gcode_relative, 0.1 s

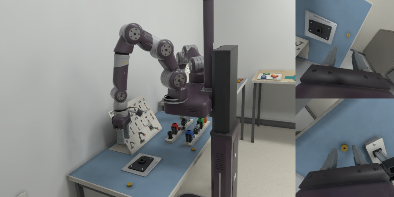R 318 -487 37, -1 1 -100, -93 37 1, 48. L 234 413 250, 0 -1 -100, -20 98 -1, 48. Base. Camera -429 1262 762, 50 -82 -29, -87 -49 -8

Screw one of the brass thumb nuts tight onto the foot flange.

T1 G91 G1 X-0.9 Y-0.2 Z-6.1
T2 G91 G1 X0.3 Y-0.3 Z0.1
